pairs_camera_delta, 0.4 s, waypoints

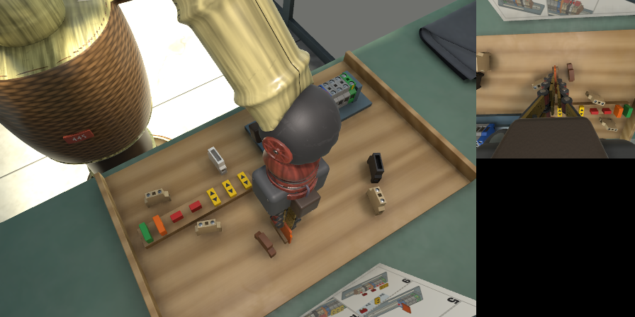R 77 102 586, 6 50 87, -86 46 -21, 3. Camera 644, -5 -50 -87

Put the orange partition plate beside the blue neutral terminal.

position x=+3 y=-38 z=-36 grip=-3
